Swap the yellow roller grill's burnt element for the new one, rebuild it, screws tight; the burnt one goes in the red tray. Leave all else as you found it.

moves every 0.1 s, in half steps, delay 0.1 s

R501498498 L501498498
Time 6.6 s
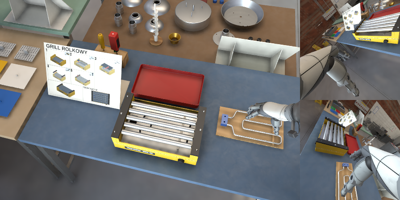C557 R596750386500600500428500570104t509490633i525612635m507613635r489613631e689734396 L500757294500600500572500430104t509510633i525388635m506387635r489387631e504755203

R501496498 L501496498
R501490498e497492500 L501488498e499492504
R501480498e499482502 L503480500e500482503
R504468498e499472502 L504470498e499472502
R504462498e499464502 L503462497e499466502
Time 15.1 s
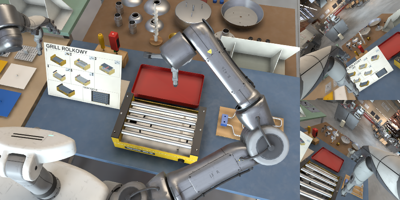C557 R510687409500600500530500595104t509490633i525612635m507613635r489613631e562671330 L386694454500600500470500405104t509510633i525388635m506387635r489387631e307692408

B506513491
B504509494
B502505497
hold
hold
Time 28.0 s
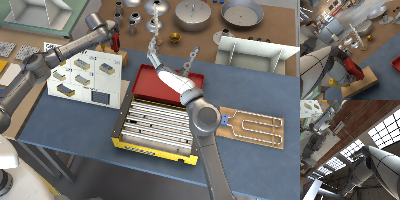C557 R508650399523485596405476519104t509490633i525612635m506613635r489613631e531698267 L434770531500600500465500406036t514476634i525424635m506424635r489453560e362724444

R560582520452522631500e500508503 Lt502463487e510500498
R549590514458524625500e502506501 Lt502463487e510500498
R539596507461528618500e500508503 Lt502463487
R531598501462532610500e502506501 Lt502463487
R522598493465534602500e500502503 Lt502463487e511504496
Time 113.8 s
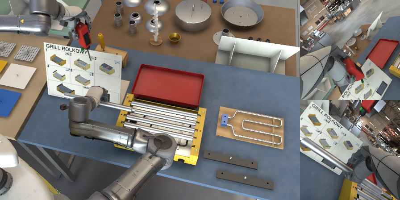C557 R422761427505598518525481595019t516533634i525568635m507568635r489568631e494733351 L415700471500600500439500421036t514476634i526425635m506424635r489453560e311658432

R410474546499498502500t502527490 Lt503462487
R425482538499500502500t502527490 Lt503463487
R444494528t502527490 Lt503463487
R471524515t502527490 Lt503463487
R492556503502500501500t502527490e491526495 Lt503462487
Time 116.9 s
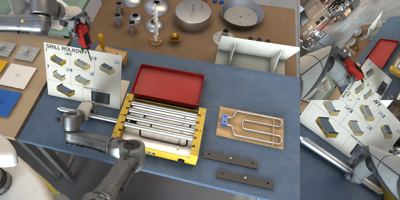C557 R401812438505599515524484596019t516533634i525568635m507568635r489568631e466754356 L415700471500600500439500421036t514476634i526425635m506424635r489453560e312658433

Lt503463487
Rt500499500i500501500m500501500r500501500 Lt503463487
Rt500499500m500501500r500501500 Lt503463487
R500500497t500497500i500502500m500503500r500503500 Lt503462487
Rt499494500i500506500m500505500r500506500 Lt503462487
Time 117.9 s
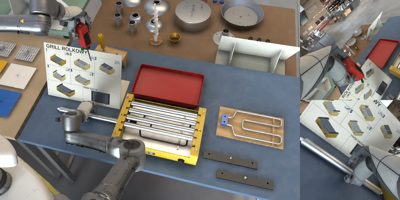C557 R401811438505599515524484596035t514524634i525575636m507575635r489575632e466753356 L415700471500600500439500421036t514476634i526425635m506424635r489453560e312658433

R501466496t500503500 Lt503462487
R502452494t500502500i500499500m500499500 Lt503462487
R520442489501500498500t500502500m499500500 Lt503463487
R545440478m500499500e551470496 Lt503463487
R571438467501502498500e577466482 Lt503463487
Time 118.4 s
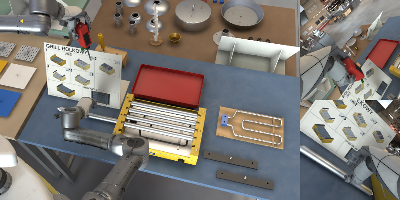C557 R404800436506599516524484596032t514526634i525575636m506575635r489575632e470750357 L415700471500600500439500421036t514476634i526425635m506424635r489453560e312658433

R591436460503500500500t500501500e591468465 Lt503462487
R600434455503500500500e596466454 Lt503462487
R603434455503500500500e596462448 Lt503462487
R604440453504500498500e592460440 Lt503463487
R606446451e590460430 Lt503463487
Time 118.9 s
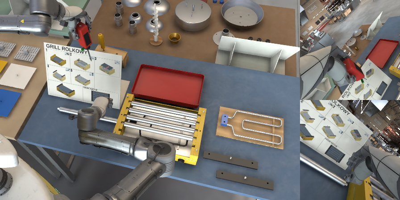C557 R429783426505598519524480595031t515527634i525575636m507574635r489575632e494741347 L415700471500600500439500421036t514476634i526425635m506424635r489453560e312658432

R611460448501500498500e586466416 Lt503463487
R615478447503500500500e581474404 Lt503462487
R618492446504500498500e575478393 Lt503462487
R618500446504502498500e566478388 Lt503462487
R617500448504500498500e557474385 Lt502463487
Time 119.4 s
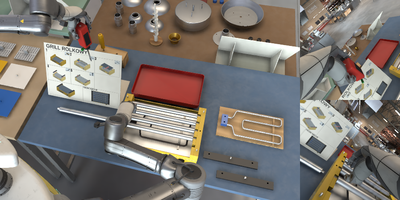C557 R460776413507597522524477594031t515527634i525575636m507574635r489575632e517733323 L415700471500600500439500421036t514476634i526425635m506424635r489453560e311658432

R615502447503500500500e549470383 Lt502463487
R610500450504500501500e536472388 Lt502463487
R598500455506500500500e525474405 Lt502462487
R571502467 Lt502462487
R545500478 L500496497t502462487
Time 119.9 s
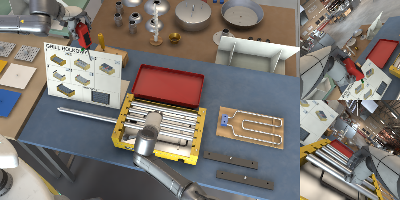C557 R488777401507596526524473593031t515527634i525575636m507574635r489575632e529725293 L415700471500600500439500421036t514476634i526425635m506424635r489453560e311658432

R523498488 Lt502463487
Lt502463487
Lt502463487
Lt502462487
Lt502462487
Lt502462487
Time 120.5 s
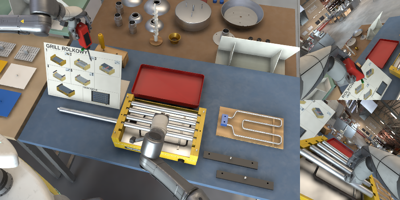C557 R492777400507596526524473593031t515527634i525575636m507574635r489575632e530723287 L415700471500600500439500421036t514476634i526425635m506424635r489453560e311658432

Lt502463487
Lt502463487
Lt502463487
Lt502462487
Lt502462487
R500502497 Lt502462487
R500512497 Lt502463487
R497524497 Lt502463487
R497536497503502500500 Lt502463487
R500542497 Lt502462487
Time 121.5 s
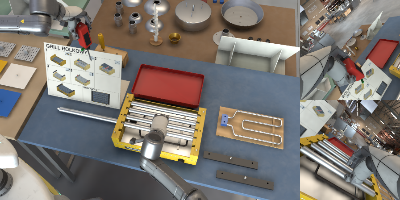C557 R492781400507596526524473593031t515527634i525575636m507574635r489575632e529726287 L415700471500600500439500421036t514476634i526425635m506424635r489453560e311658432

R500538497 Lt502462487
R497526497t500503500i500497500m500498500r500497500 Lt502462487
R500514497t501505500i500494500m500495500r500494500 Lt502463487
R500506497t501505500m500495500e500498503 Lt502463487
Rt501505500m500498500r500494500 Lt502463487
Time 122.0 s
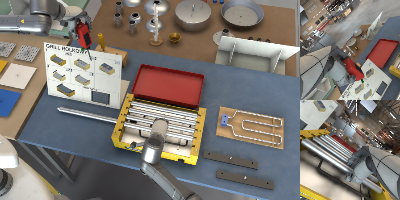C557 R492788400507596527525472593024t515531634i525571636m507571636r489571632e527733287 L415700471500600500439500421036t514476634i526425635m506424635r489453560e311658432

R498500499t500502500i499500500m500501500r500495500 Lt502462487
R498502499t501514496i499490497m499495498r500497499 Lt502462487
Rt503527489i498483494m499490496r500495498 Lt502462487
Rt504535484i497478492m499488496r500493498 Lt502463487
Rt504534485i497479492r500494498 Lt502463487
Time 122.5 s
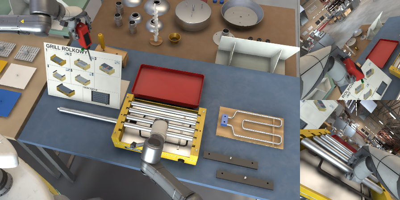C557 R492789400507596527525472593019t516534634i525569635m506570635r489569632e527732287 L415700471500600500439500421036t514476634i526425635m506424635r489453560e311658432

Rt504534485i497479492m500489496 Lt502463487
Rt503534485r500493498 Lt502462487
R500496497t503533486r500494498 Lt502462487
R500486497t503531487i499480493m500490496 Lt502462487
R500472497t502531487i499481493 Lt502463487
R498450496t502530488 Lt502463487
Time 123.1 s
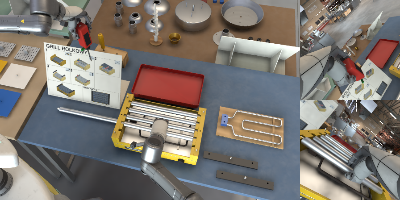C557 R492788400507596527524472593019t516534634i525569635m507569635r488569631e527732287 L415700471500600500439500421036t514476634i526425635m506424635r489453560e311658432

R494440498t502529489i498482494m499491497r500495498 Lt502463487m500519493
R476448503t502528489i498483494 Lt502462487
R453464512497500500500t502528489e499488544 Lt502462487
R425480519t501527490m500492497r500496499e489504570 Lt502463487
R405490526497500500500t501527490i498484495e481518586 Lt502463487i497518495
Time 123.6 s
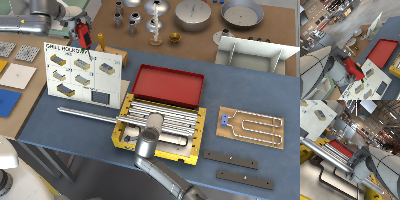C557 R486776402507596526525473593019t516534634i525568635m506569635r488568631e529726291 L415700471500600500439500421036t514476634i526425635m507424635r489453560e311658432

R394492527496500502500t501526490e470526598 Lt502463488
R391490527t501526490i498485495e465522602 Lt502463488
R393490526497500500500t501525491 Lt502463488
R394490527497498500500t501525491 Lt502463488
R394492527496498502500t501525491m500493497 Lt502464488m499518493
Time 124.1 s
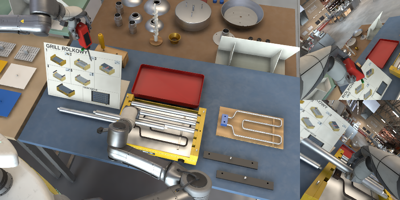C557 R458775409506597524525476594019t516533634i525568636m507569635r488569631e520732316 L415700471500600500439500421036t514476634i525425635m507424635r489453560e311658432

R393490529496500502500t501525491e436514598 Lt502464488
R394490527496500502500t500525491e430506596 Lt502464488
R393490526497500500500t500525491e425506589 Lt502464488i498517495
R395492526497500500500t500526490e421508582 Lt502464488
R395490526497500500500t500526490e416506575 Lt502464488
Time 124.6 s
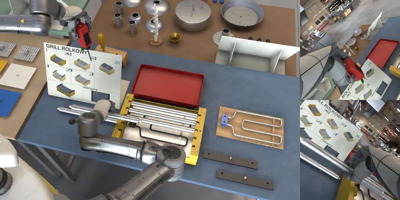C557 R429773417506598520525480595019t516533634i525568636m507569635r488569631e502736342 L415700471500600500439500421036t514476634i525425635m507424635r489453560e311658432

R395490526497498500500t500526490m499492497e414504568 Lt502464488
R397496524497498503500t500527490i498484494e413502560 Lt502464488
R409516522497500503500t500527490e421510545 Lt502464488
R427538516499500502500t500527490m500492497e431520528 Lt502464488
R458570509t500527490e456536504 Lt502464488
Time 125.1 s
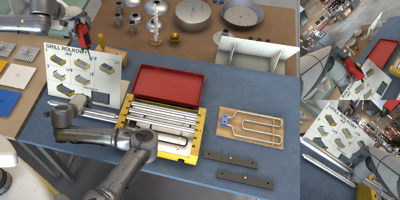C557 R402776424505599516525483595019t516533634i526568635m506569635r488569631e478738359 L415700471500600500439500421036t514476634i525425635m507424635r489453560e312658432

R483594501t500527490e479546487 Lt502464487
R497602497499500502500t500527490e491548479 Lt502464487
R503592497t500527489e493542478 Lt502464487
R504568495t500527489e497530482 Lt502464487
R502542494t500527489 Lt502463487i498518495m499519492
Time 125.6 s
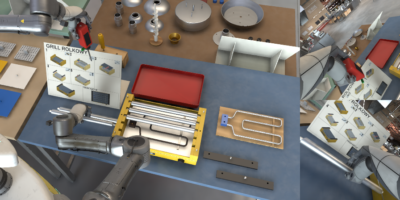C557 R398799425505599515525485596019t516533634i526568635m507569635r488569631e471748357 L415700471500600500439500421036t514476634i525424635m507424635r489453560e312658433

R501518496t500528489i497484494 Lt502463487
R503502497t500529489r501495498 Lt502463487
Rt500530489i497483494 Lt502464487
Rt500530489m500491497 Lt502464487
Rt500530489r500496499 Lt502464487i499518495
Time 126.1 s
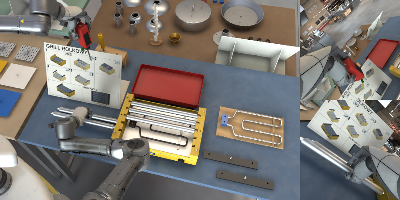C557 R398803425504599515525484596019t516533634i524568635m507569635r489568631e470751356 L415700471500600500439500421036t514476634i525424635m507424635r489453560e312658433

Rt500529489m500492497r500497499 Lt502464487
Rt500529489 Lt502464487
Rt500528489i499484494 Lt502464487
Rt499527490 Lt502464487
R500500497t499527490m499493497 Lt502464487
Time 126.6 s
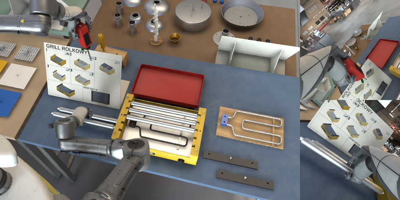C557 R398803425504599515525484596019t516533634i525568635m507569635r489568631e471751356 L415700471500600500439500421036t514476634i526425635m507424635r489453560e312658433

R500508497t499527490i498485495 Lt502464487
R498518496502498501500t499527490 Lt502464487
R498526496t499527490 Lt502464488
R500530497500498500500t499527490 Lt502464487
R500524497t499526490 Lt502464487
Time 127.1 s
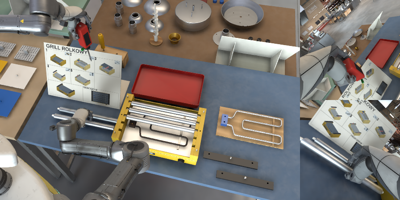C557 R398809425504599515524484596019t516533634i525568635m506569635r489568631e470753354 L415700471500600500439500421036t514476634i526425635m507424635r489453560e312658433

R498518496t499520493i498489496m500494498r500497499e498504499 Lt502464488
R498510496t499507498i499496499m500498499r500499500 Lt502464488i497517495m499518493
R500502497t500499500i500501500m500501500r500501500 Lt502464488
Lt502464488
Rt500499500r500501500 Lt502464488
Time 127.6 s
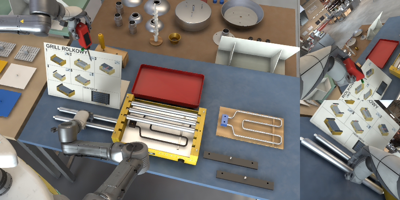C557 R398812425504599515524484596022t516533634i525570636m506571636r489570631e469755354 L415700471500600500439500421036t514476634i525425635m507424635r489453560e312658433

R501502496t500498500i500500499m500500499r500501500 Lt502464488
Rt499496500i500502499m500503499r500503500 Lt502464487
Rt499492501i500505500m500506500r500505500 Lt502464487
R501498496t498491501i500505500m500505500 Lt502464487
R501492496t498490501i500502500m500501500 Lt502464487m499519492
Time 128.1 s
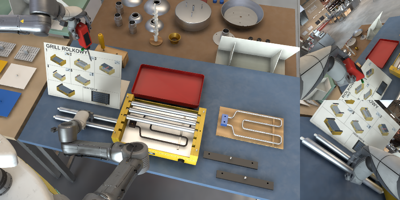C557 R398812425504599515524484596027t516531633i525574635m506575635r489574631e469755354 L415700471500600500439500421036t514476634i525424635m507424635r489453560e312658433

R500488497 Lt502463487
R500484497t499497500 Lt502463487
R500472497t500502500 Lt502463487
R503456497t501503500e511478509 Lt502464487
R515446495t501503500i499499500r500499500e523470507 Lt502464487
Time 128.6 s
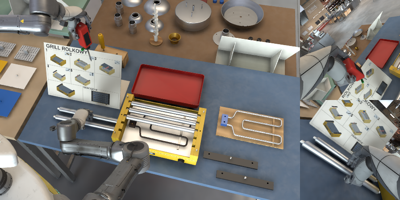C557 R398807425504599515524485596035t514524634i525575635m506575635r489576631e470754354 L415700471500600500439500421036t514476634i525424635m507424635r489453560e312658433

R542440491503500500500t500504500i499498500m500499500e545468497 Lt502464487
R568438485t500501500i499500500e567468484 Lt502463487
R592436482503500500500t500503500i500499500e585460473 Lt502463487
R605436480503500500500t500499500i501500500e592456461 Lt502463487
R608434480504500498500e590454454 Lt502464487
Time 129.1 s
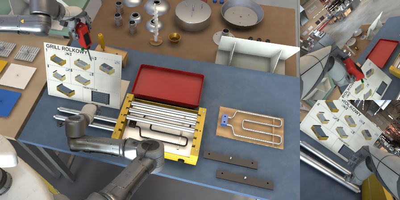C557 R414791422504598517524482596030t515528634i525574635m506574635r489575631e484745352 L415700471500600500439500421036t514476634i525424635m507424635r489453560e312658433

R609436478t500499500e588452447 Lt502464487i499517495
R612442478503502497500e585452439 Lt502464487
R616454476504502498500e583456426 Lt502463487
R622474476504502498500e579462415 Lt502464487
R624488476504500498500e570468407 Lt502464487
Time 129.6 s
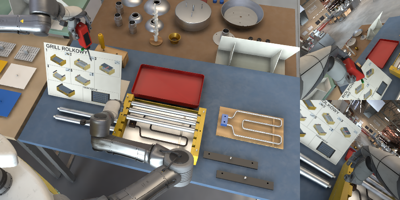C557 R444777418505598521524478595031t515527634i525574635m506574635r489575631e508733336 L415700471500600500439500421036t514476634i526425635m508424635r489453560e311658432

R624496476504500498500i499500500e561474402 Lt502464487
R624500476504500498500e553474403 Lt503464488
R624500476504502498500e546478402 Lt503464488
R619500476504502498500e535476411 Lt503464488
R608500477e526476424 Lt503464488
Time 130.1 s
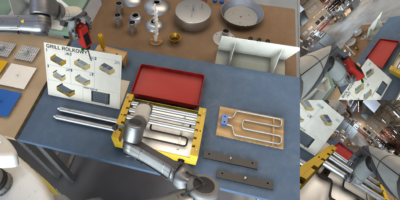C557 R478777412507597524524475594031t515527634i524574635m506574635r489575631e525725310 L415700471500600500439500421036t514476634i526425635m508424635r489453560e311658432

R585500481503500500500e517484441 Lt503464488
R556500488e510492461 Lt503465488
R532498494503500500500e504492483 Lt503465488i498516496
Lt503465488m498518493
R501498498 Lt503464488
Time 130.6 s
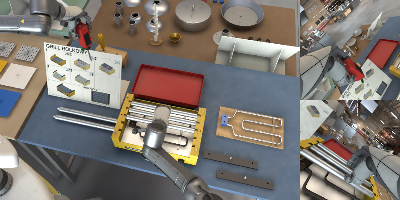C557 R495777409507596526524473593031t515527634i524574635m506574635r489575631e529721296 L415700471500600500439500421036t514476634i526425635m508424635r489453560e311658432

Lt503465488
Lt503465488
Lt503465488
Lt503465488
Lt503465488
Lt503465488
R500498497 Lt503465488
R500502497 Lt503465489
R498512496 Lt503465489
R498526496501502498500 Lt503465489
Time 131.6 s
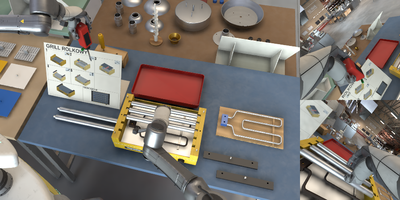C557 R495777410507596526524473593031t515527634i524574635m506574635r489575631e529721296 L415700471500600500439500421036t514476634i526424635m506424635r489453560e311658432

R498538496 Lt503465489
R498540496 Lt503465489
R500534497 Lt503465489
R500524497t500502500i500498500m500498500r500497500 Lt503466489
R500512497t501506500i500495500m500496500r500495500 Lt503466489
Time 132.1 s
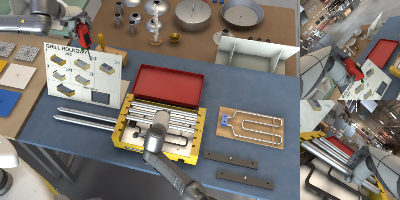C557 R495787409508596527524472593031t515527634i524574635m506574635r489575631e527728295 L415700471500600500439500421036t514477634i526425635m506424635r489453560e311658432

R500504497t501509500i500492500m500496500r500495500 Lt503466489
Rt501504500i500501500m500501500r500495500 Lt503465488
R498502496t500499500i500499500m501500500r500495500 Lt503465488
Rt501510497i499493498m500497499r500498499 Lt503465488
R500502497t502524491i499484495m500492497r500495498 Lt503465488
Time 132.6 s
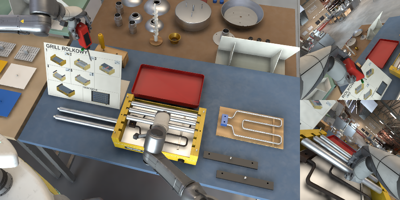C557 R495788409508596527524472593024t515532634i525572635m507572635r489569632e527730295 L415700471500600500439500421036t514476634i526425635m506424635r489453560e311658432

Rt504536484i498478492m499489496r500493498 Lt503465488
Rt504534485r500494498 Lt503465488
Rt504533485 Lt503465488
Rt503533485m500490496 Lt503465488
R500496497t503533485 Lt503465488
R498486499t503533485 Lt503465488
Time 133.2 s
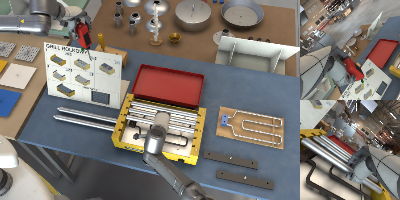C557 R495789409508596527524472593019t516535633i525569635m507570635r489569631e527730295 L415700471500600500439500421036t514476634i526425635m506424635r489453560e311658432

R498468499t503533485e507474504 Lt503465488m500518493
R500446497t503533485e510458506 Lt503465488
R493438496t503532486m499490497 Lt503465488
R473450498t503532486i497480493 Lt503465488
R448464499499500502500t503532487 Lt503465488
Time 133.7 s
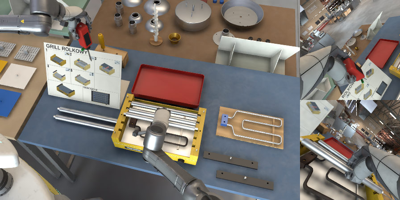C557 R494780409508596527525472593019t516535633i525569635m507570635r489569631e529723296 L415700471500600500439500421036t514476634i526425635m507424635r489453560e311658432

R419476504496500502500t503531487i498481493m500491496r500495499 Lt503465488
R400482506t503530487e482508569 Lt503465488
R391484503497500500500t502529488m500492497r500496499e474512578 Lt504465488
R387482502496500502500t502529488i498483494e469512584 Lt504465488
R387482502494498500500t502528489e462514589 Lt504466488
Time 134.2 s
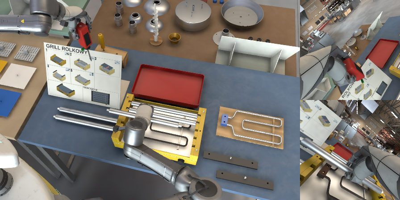C557 R473774410507597525525474593019t516534634i525569635m507569635r489569631e525724309 L415700471500600500439500421036t514476634i526425635m508424635r489453560e311658432

R390484502494498500500t502528489e458512588 Lt504466488
R391482503496500502500t502528489e448512590 Lt504465488
R390482502496500502500t502528489e443510590 Lt504465488i497516495
R390482502t502527489e435510590 Lt504465488
R390484502497500500500t502527489e427510587 Lt504465488
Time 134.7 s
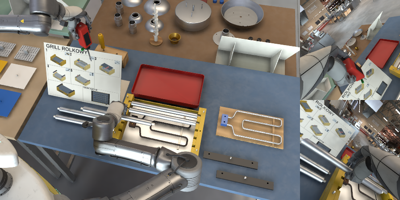C557 R443770411506598521525479594019t516534634i525569635m507569635r489569631e512728333 L415700471500600500439500421036t514476634i526425635m507424635r489453560e311658432

R391484501496500502500t502528489e419506584 Lt504464487i498517495
R391484501496500502500t502528489e417506577 Lt504463487m499519492
R391484501496498502500t502528489e414502571 Lt504463487i498518495
R392490502t502528489e414476571 Lt504463487
R398500501t502528489e417454568 Lt504463487
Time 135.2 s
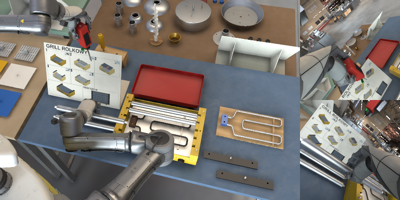C557 R414767412505598517525482595019t516534634i525569635m507569635r489569631e490730355 L415700471500600500439500421036t514476634i525425635m507424635r489453560e312658432

R415520500500500500500t502528489e427458553 Lt504463487
R446550498499500502500t502528489e452498525 Lt504463487i498517495
R476578497t502528489e477532502 Lt504463487
R495596496t502528489e492552488 Lt504463487
R501602496499498502500t502528489e493556483 Lt505463487
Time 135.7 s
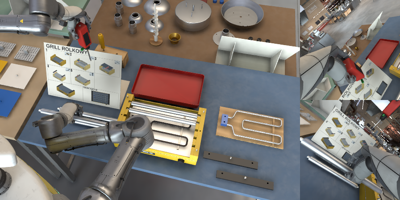C557 R395777413505599516525483595019t516534634i525569635m507569635r489569631e474726366 L415700471500600500439500421036t514476634i525425635m507424635r489453560e312658433

R503602497t502528489e494566476 Lt505463487
R501588496t502528489e495564475 Lt505463487
R501564496t502528489e496546480 Lt505463487
R503536497t502528489e498524490 Lt505463487
R503514497t502528489e501508496 Lt505463487
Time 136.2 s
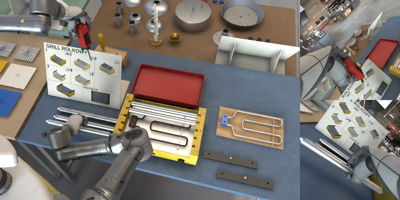C557 R395801413505599515524484596019t516534634i525569635m507569635r489569631e472741361 L415700471500600500439500421036t514476634i525425635m507424635r489453560e312658432

Rt502528489 Lt505463487
Rt502528489 Lt505463487
Rt502528489 Lt505463487
Rt502528489 Lt505463487
Rt502528489i497483494 Lt505463487
Rt502528489 Lt505463487
Rt502528489 Lt505463487
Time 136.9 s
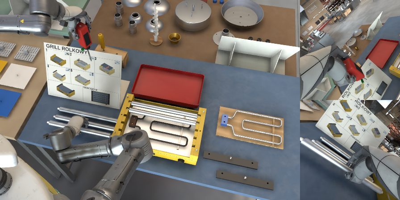C557 R395804413504599515524484596019t516534634i525569635m507569635r489569631e472742360 L415700471500600500439500421036t514476634i525425635m507424635r489453560e312658433

Rt502528489 Lt505463487
R501500496500502500500t502529489 Lt505463487
R500508494t502529488 Lt505463487
R500518494t501529488 Lt505463487
R500524494t501528489 Lt505463487m498519492
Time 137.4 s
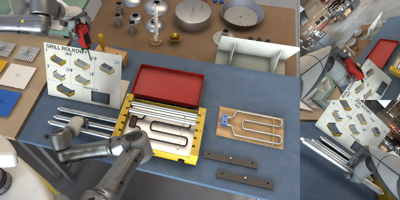C557 R395805412504599515525485596019t516534634i524569635m507569635r489568631e472743360 L415700471500600500439500421036t514476634i525425635m507424635r489453560e312658433

R498526496t501529488i499482493 Lt505463487
R498522496t501529488 Lt505463487
R501516496t501519493i499488496m500495498r500497499 Lt505463487
R500508497t500505499i499498500m500499500r500499500 Lt505462486i499518495
Rt500499500i499501500m500501500r500501500e500496503 Lt505462486
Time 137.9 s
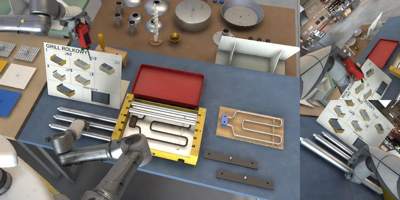C557 R395811412504599515525484596019t516534634i525569635m507569635r489568631e470747358 L415700471500600500439500421036t514476634i525424635m506424635r489453560e312658433

R500498497i499501500 Lt505462486
Ri500501500m500501500r500501500 Lt505462486
Rt500500499i500501500m500501500r500501500 Lt505463487
Rt500497500i500504500m500504500r500504500 Lt505463487i498517495
Rt499494500i500505500m500505500r500505500 Lt505463487
